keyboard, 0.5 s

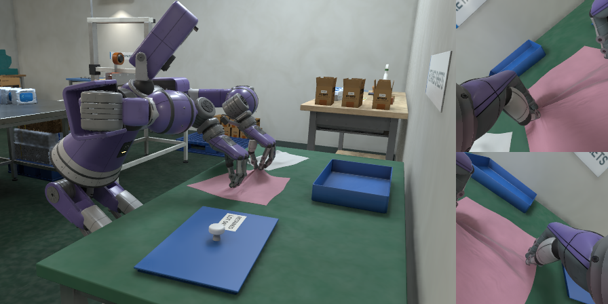R 34 345 1045, 5 100 -3, 88 -6 -47, 0, tips 15 41 126, 21 50 126, 4 47 126, -13 47 122. L 123 348 1214, 4 100 -2, -88 5 47, 0, tips 16 -27 124, 19 -42 122, 5 -42 123, -12 -47 122. Base. Camera 386, 1 24 97, 100 -3 0

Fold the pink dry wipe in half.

R> r16 thumb 0 -1 0 index -1 2 0 middle 0 4 0 ring 0 4 0 L> a1 r16 s1
